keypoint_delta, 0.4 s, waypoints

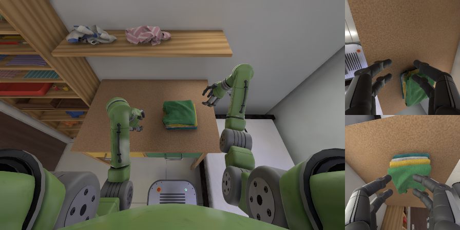R 208 594 495, -41 90 16, -13 12 -98, 45, tips 19 -31 146, 18 30 147, -18 30 147, -18 -31 146. L -189 618 352, 4 94 34, 10 -34 93, 45, tips 18 31 146, 18 -30 147, -18 -31 147, -18 30 146. Base. Head 0 57. Camera 1614, 0 84 54, 100 0 0

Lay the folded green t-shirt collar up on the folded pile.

R515489470507498520504506494t500492500i500508500m500508500r500492500 L480497496501497510497504485t500508500i500492500m500492500r500508500 B500500500
